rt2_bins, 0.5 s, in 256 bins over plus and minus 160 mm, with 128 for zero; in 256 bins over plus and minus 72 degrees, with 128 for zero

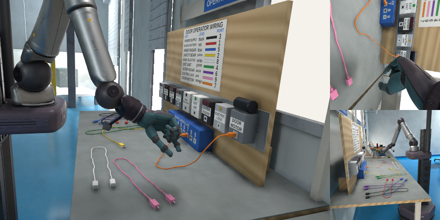R 466 -325 137, 44 -58 -68, 80 60 0, 15, tips 15 25 124, 15 68 125, 7 43 74, -10 40 66, -21 39 59. Base. Camera 227 -926 392, 32 92 -21, 95 -31 6

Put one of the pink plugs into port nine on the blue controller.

0 86 116 88 128 129 100 214 128 128 128 128 128 128 128 128 128 128 128 128 128 128 128 128 128 128
